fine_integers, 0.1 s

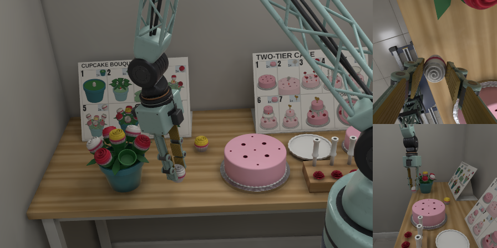R 513 -309 120, -13 -1 -99, -41 -91 7, 44. Base. Camera 404 745 930, 5 -85 -53, -100 -2 -7
51329,-30938,11954,30232,-6625,-1878,4425,0,0,0

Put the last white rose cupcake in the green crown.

55192,-30823,15254,29482,-8168,-636,4364,-1,1,-1
